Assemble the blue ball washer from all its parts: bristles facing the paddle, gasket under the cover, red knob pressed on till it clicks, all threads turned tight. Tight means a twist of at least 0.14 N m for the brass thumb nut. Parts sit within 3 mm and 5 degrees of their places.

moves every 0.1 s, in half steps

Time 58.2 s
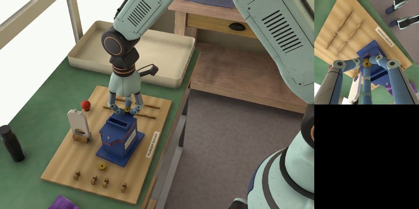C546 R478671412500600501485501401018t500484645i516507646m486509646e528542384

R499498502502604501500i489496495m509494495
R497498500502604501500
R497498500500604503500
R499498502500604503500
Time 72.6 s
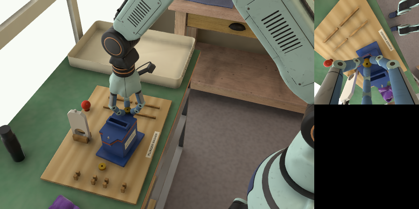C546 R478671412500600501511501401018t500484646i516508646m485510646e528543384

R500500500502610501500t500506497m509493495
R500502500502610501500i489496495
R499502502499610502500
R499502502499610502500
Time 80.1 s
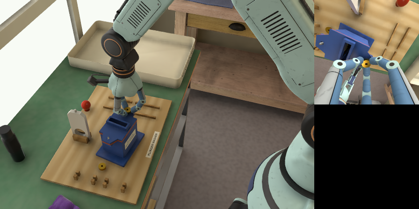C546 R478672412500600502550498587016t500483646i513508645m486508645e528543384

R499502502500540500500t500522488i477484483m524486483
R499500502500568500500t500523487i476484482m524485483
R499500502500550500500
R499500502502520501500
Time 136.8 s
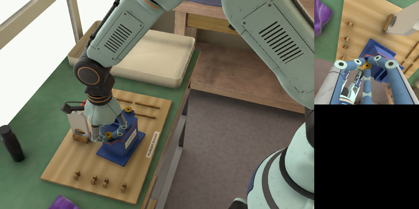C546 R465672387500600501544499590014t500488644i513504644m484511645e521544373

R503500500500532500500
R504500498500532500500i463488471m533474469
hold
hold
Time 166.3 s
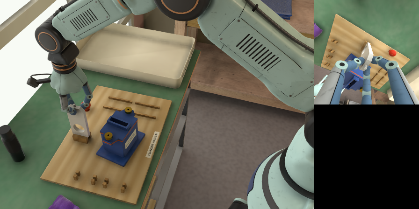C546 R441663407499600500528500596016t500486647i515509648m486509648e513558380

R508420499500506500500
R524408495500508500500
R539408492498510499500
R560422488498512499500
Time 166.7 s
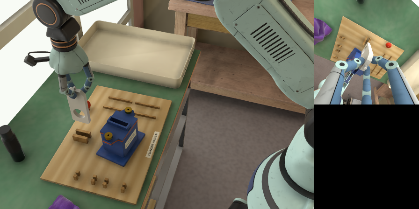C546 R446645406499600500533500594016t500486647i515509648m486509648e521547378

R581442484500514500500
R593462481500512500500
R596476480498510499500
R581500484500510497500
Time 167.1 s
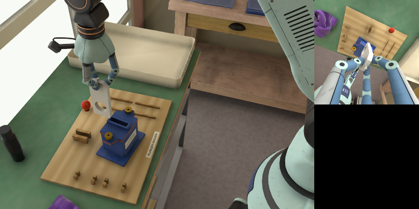C546 R465635402498600500541501591016t500486647i515509648m486509648e537532373

R560520488
R530526493
R511522499498502499500
R502514501
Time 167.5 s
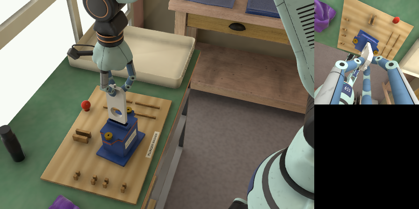C546 R473640401499600500544501590016t500486647i515509648m486509648e541529372

R500506500
hold
hold
hold
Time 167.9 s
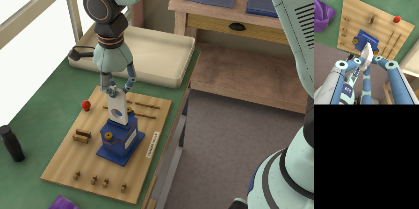C546 R473641401499600500545501589016t500486647i515509648m486509648e540529373

hold
hold
R498502499503498500500
R498506496506498499500
R500506497
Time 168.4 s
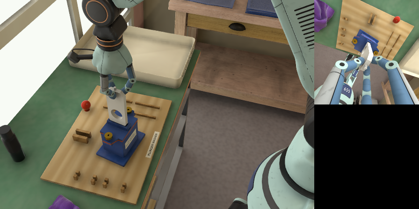C546 R473642400500600502544498590016t500486647i515509648m486509648e540530372

R500506500
R499508502
R500508500
R500508500
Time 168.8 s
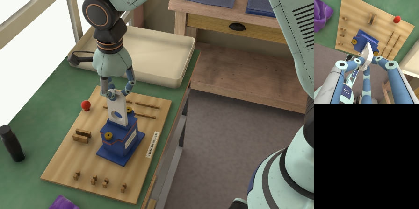C546 R473643400500600502544498590016t500486647i515509648m486509648e539530372

R500510500
hold
hold
hold
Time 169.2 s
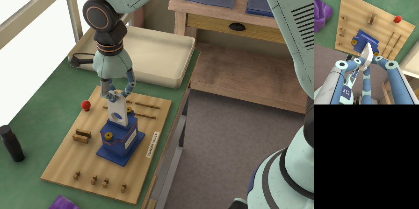C546 R473644400500600502544498590016t500486647i515509648m486509648e538531373

R500512500
R501522498
R501524498
R500520500
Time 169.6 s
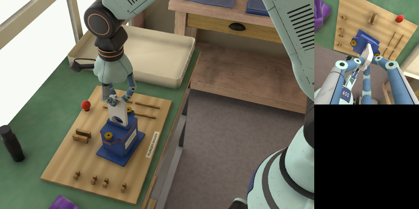C546 R473649400499600502544498590016t500486647i515509648m486509648e537532373

hold
hold
R500500500
hold
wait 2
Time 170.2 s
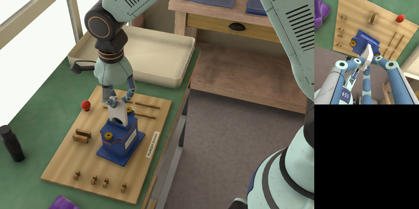C546 R473650400499600502544498590016t500486647i515509648m486509648e536532374

R500512500
R500528500
R500546500
R500558500
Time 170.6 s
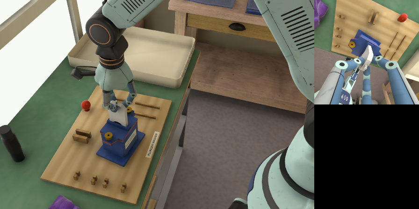C546 R473656400500600502544498590016t500486647i515509648m486509648e533535375

R500558500
R500548500
R500534500
R500522500
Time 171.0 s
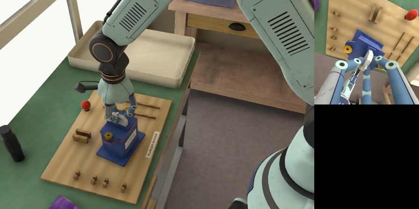C546 R473666400500600502544498590016t500486647i515509648m486509648e528540377

hold
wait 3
Rt500501500i498499500m501499500
Rt500501500i499500500m501500500
Rt500498500i502501500m498501500
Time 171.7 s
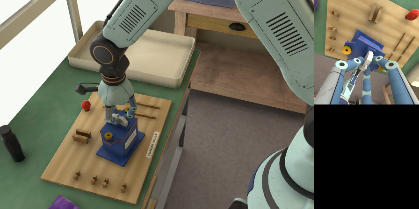C546 R473667400499600502544498590018t500485647i515510648m485509648e527540377

Rt500496499i504502499m496502499
Rt500490499i509504499m491504499
Rt500484500i514507499m486507499
Rt500488500i510505499m490505499
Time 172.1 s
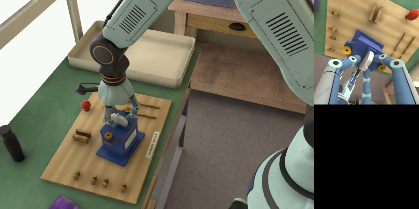C546 R473668400499600502544498590042t500472647i525515647m475515647e527540377

Ri505503500
Ri501500500m499500500
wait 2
R500498500i499500500
R500492500
R500482500
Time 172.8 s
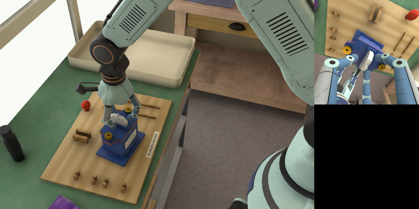C546 R473667400499600502544498590047t500468647i527516647m473516647e528540377

R498466503
R493444510
R476454527
R454492550
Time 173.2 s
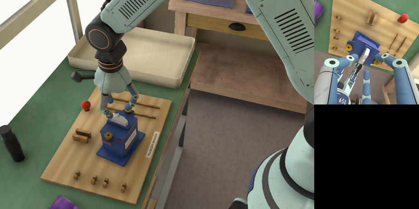C546 R470657403499600502544498590047t500468647i527516647m473516647e531537377

R440528565498498499500
R436540570498496499500
R439542569
R440542568502498501500
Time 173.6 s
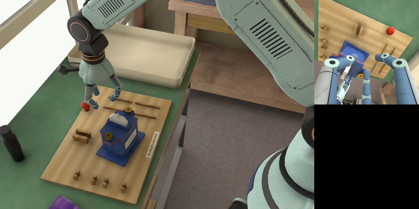C546 R457665418500600501542499591047t500468647i527516647m473515647e520551385

R439542567500496503500
R438544568
R443546565500498500500
R449548557500498500500
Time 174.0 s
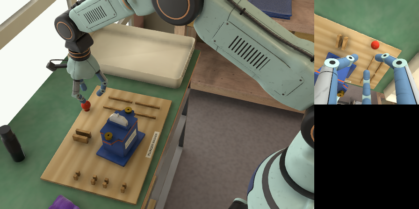C546 R444674432501600500540500591047t500468647i527516647m473515647e511572393

R461544541
R481538521
R494524508
hold
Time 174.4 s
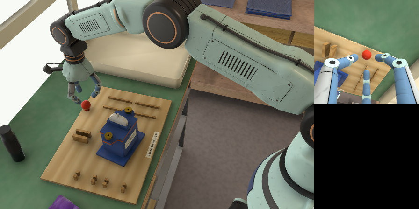C546 R439682438500600500540500592047t500468647i527516647m473515647e508586397

hold
hold
hold
hold
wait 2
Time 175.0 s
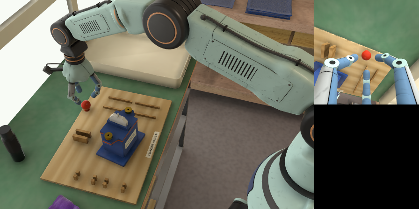C546 R439682438500600501540500592047t500468647i527516647m473515647e508585397

R500510500
R501522498
R500534500
R498540499
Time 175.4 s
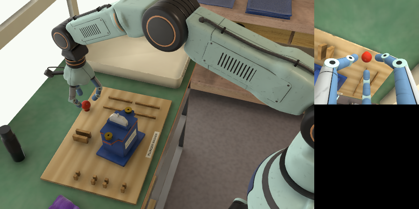C546 R439686438500600500540500592047t500468647i527516647m473515647e507588397

R500538500
R500526500
R500514500
hold
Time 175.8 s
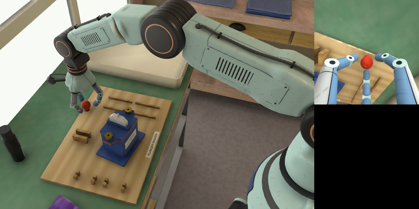C546 R439693438500600500540500592047t500468647i527516647m473515647e507592397

hold
hold
Rt500505500i495497500m505497500
hold
Rt500505500i495497500m505497500
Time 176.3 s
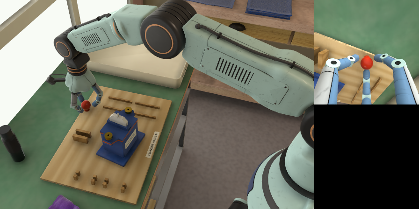C546 R439693438500600501540500592042t500471647i525515647m475514647e507592397

Rt500505500i495497500m505497500
Rt500505500i495497500m505497500
Rt500505500i495497500m505497500
Rt500505500i495497500m505497500
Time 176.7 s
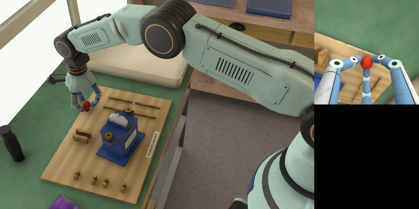C546 R439693438500600501540500592029t500478647i519511648m480511647e507592397

Rt500502499i496498498m504498498
Rt500505498i492495496m508496496
Rt500508496i488493494m512494494
Rt500509496i488493494m512494494
hold
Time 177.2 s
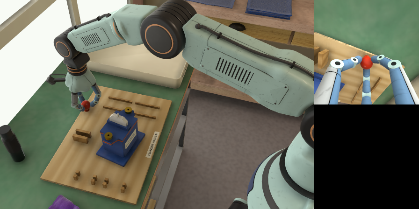C546 R439693438500600501540500592026t500479646i518510647m482510647e507592397

hold
R500486500
R501468498500498500500
R509442489500496500500
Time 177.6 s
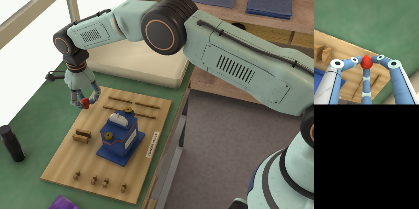C546 R440688438500600501539500592026t500479646i518510647m482510647e507590397

R521422476500494500500
R536418460500492500500
R550424445498492499500
R557430435498490499500
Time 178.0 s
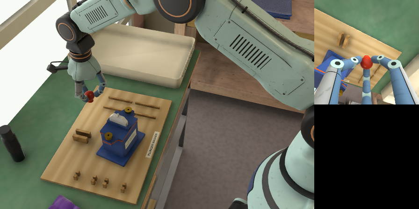C546 R448671428499600501534500594026t500479646i518510647m482510647e513567392

R561436431498488499500
R562438429498488499500
R562438429500488497500
R562440429500490497500
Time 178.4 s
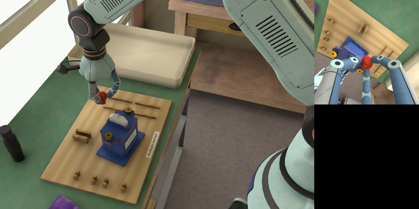C546 R461657412499600501525499597026t500479646i518510647m482510647e524546382

R561444431498492499500
R555462439498492499500
R546484450500494497500
R525508471
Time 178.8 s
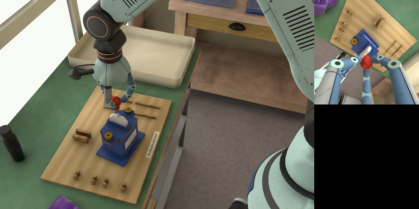C546 R472651400500600501520499598026t500479646i518510647m482510647e535533375

R507520490498498499500
R500514500
R500504500
hold
